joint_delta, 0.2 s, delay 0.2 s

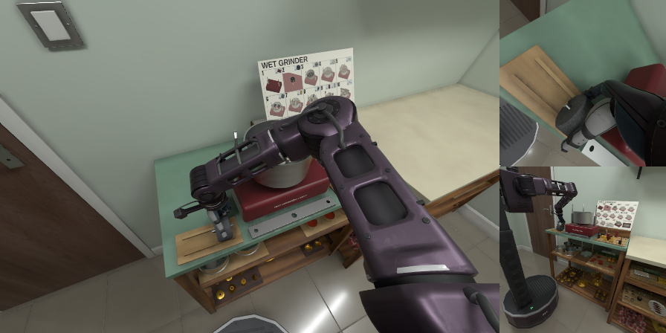R joints 97 8 -120 102 82 -66 79, 402 33 867, -45 -24 -86, 85 18 -50, 80, tips 13 -7 104, 20 85 106, 6 86 105, -8 34 54, -18 33 50. Torso joints 666. Base. Head -8 46. Camera 131 -12 1388, 69 -10 -72, -14 -99 0

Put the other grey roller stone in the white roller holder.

R494502503501496498500479t500512500i500490500m500488500r499500502l500500500 T501 B500500500
